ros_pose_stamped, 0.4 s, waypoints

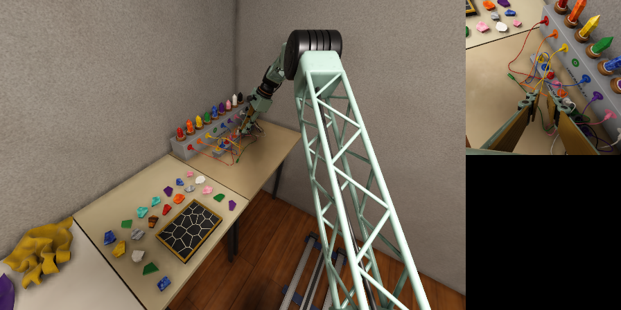R 1064 98 152, 6 39 -92, 96 22 15, 22. Base. Head -2 40. Camera 65 207 774, 77 -3 -64, -4 -100 0
pose: {position: {x: 1.0643, y: 0.0980, z: 0.1519}, orientation: {x: -0.601, y: -0.774, z: -0.173, w: 0.098}}
gripper: {position: 0.0219}
base: {forward: 0.0000, left: 0.0000, turn_left: 0.000}
head: {pan: -0.036, tilt: 0.697}

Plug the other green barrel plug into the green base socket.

pose: {position: {x: 0.9692, y: 0.1206, z: 0.1526}, orientation: {x: -0.372, y: -0.922, z: -0.075, w: 0.078}}
base: {forward: 0.0001, left: 0.0000, turn_left: -0.001}
